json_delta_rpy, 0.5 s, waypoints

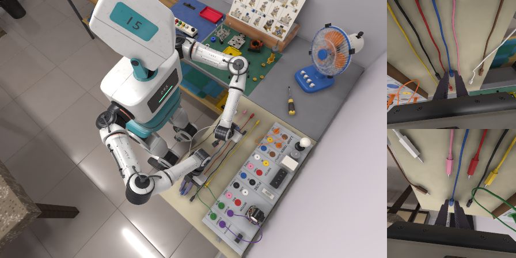R 397 -283 21, -8 -57 -82, 99 -14 0, 18. L 460 154 21, 9 57 -82, -99 15 0, 18. Base. Camera 564 -332 1096, -26 31 -91, 84 54 -6

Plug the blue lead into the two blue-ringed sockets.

{"right": {"position": {"x": 0.0, "y": 0.3, "z": -3.5}, "rotation": {"roll": 0.1, "pitch": 0.0, "yaw": 0.0}, "grip": 0.00}, "left": {"position": {"x": 0.1, "y": 0.1, "z": -4.3}, "rotation": {"roll": -0.4, "pitch": 0.0, "yaw": 0.5}, "grip": 0.00}}
